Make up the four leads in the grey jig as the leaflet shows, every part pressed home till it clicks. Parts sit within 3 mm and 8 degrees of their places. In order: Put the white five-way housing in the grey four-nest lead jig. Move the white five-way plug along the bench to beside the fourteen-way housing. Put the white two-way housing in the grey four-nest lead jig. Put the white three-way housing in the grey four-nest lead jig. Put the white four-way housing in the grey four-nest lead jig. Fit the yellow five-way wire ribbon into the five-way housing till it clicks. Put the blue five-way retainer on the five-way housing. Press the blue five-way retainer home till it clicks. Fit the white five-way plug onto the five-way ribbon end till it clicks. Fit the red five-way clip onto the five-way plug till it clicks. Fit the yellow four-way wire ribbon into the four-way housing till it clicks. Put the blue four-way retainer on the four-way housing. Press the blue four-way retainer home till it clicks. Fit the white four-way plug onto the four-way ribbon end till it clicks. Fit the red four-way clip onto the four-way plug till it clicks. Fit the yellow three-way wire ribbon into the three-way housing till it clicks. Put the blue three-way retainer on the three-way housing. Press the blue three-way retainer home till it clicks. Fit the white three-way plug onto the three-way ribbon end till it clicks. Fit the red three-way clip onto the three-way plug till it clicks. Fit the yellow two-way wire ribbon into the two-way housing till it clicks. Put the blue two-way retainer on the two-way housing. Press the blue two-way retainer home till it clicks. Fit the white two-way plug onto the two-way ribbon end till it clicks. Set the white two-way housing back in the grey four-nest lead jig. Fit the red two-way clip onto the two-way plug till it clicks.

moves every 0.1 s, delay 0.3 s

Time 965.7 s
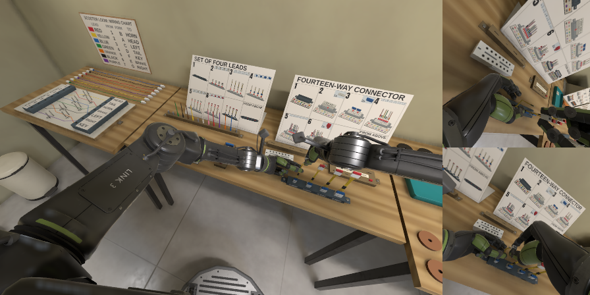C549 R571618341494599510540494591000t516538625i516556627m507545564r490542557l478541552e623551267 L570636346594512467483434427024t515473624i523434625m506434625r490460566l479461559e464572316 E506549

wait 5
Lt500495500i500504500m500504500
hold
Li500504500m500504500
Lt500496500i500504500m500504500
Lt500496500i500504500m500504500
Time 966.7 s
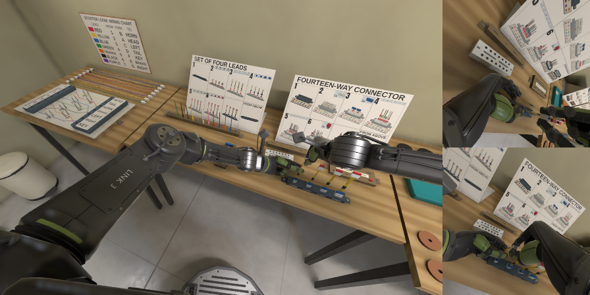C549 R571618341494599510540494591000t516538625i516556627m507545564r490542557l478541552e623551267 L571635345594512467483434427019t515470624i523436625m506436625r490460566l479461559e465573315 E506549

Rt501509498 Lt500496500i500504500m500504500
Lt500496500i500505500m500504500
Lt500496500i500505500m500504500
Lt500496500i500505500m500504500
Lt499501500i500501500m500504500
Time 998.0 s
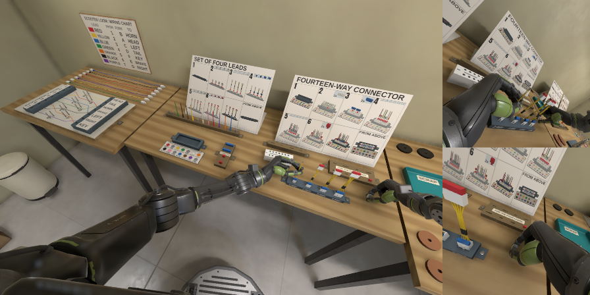C549 R633649323474595514543498590000t516538624i516556626m507545565r490542557l479541552e632556234 L569634343596504473473510404000t515459624i523448624m506449622r490457556l478458551e459608295 E506549

hold
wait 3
R499500499502500498500
R498501499505500498500
R497502498506500498500
R498502498506500497500
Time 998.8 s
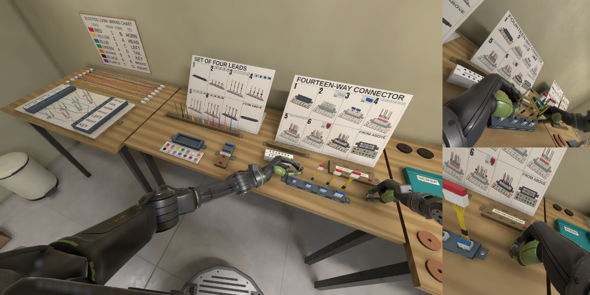C549 R633649323474596515543498590000t516538624i516556626m507545565r490542557l479541552e632556234 L569634343596504473473510404000t515459624i523448624m506449622r490457556l478458551e459608295 E506549

R498502499505500497500 Li500502500m500502500
R498501499505500498500
R498500499506500498500
R499500498 Li499503499
hold
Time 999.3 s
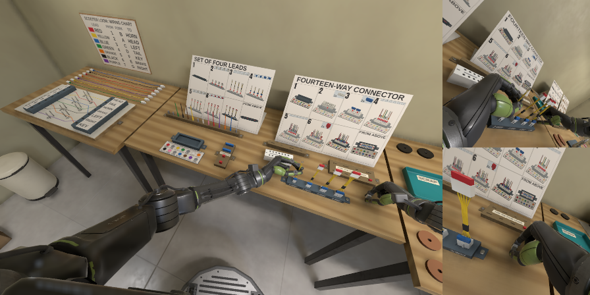C549 R632651323478595524542487590000t516538624i516556626m507545565r490542557l479541552e631560231 L569634343596504473473510404000t515459624i524448625m506449623r490457556l478458551e459608295 E506549

R499498500501500500500
hold
R499499499
hold
hold
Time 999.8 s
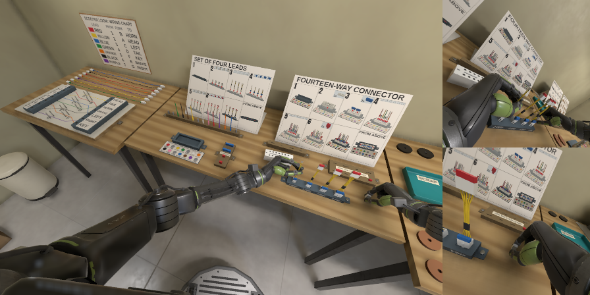C549 R632651323479594528542483589000t516538624i516556626m507545565r490542557l479541552e631562229 L569634343596504473473510404000t515459624i523449625m506449623r490457556l478458551e459608295 E506549

hold
hold
R500499499
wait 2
Rt500507498i501492497
Rt500503499i500497499
Rt500499500i500501500
Rt500497500i500503500
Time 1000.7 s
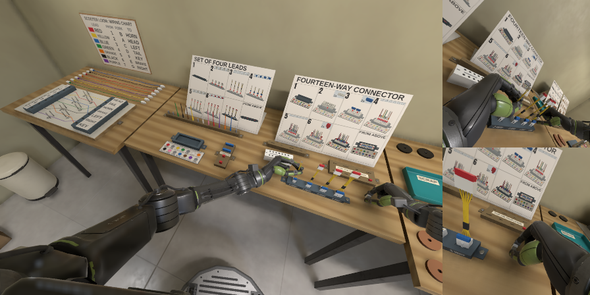C549 R632651323479594528542483589000t516538624i516556626m507545565r490542557l479541552e631563229 L569634343596504473473510404000t515459623i523449625m506449623r490457556l478458551e459608295 E506549

Rt500496500i499503500
Ri500503500
Ri500502500 Lt501495499
Ri500501500 Lm500501500
Rt500498500 Lt501493498
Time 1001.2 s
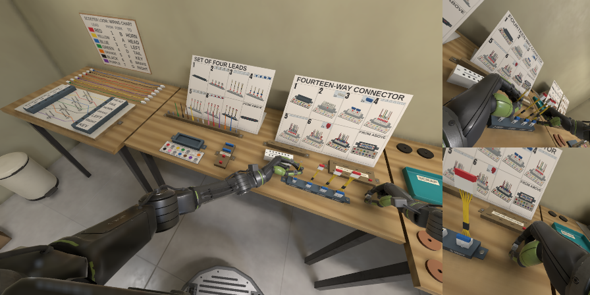C549 R632651323479594528542483589002t516535624i516560626m507545565r490542557l479541552e631563229 L569634343596504473473510404000t515458623i523449625m506449623r490457556l478458551e459608295 E506549

Rt500497500 Li499503499
hold
Lt500493498i499504499
Rt500498501
Lm499502499
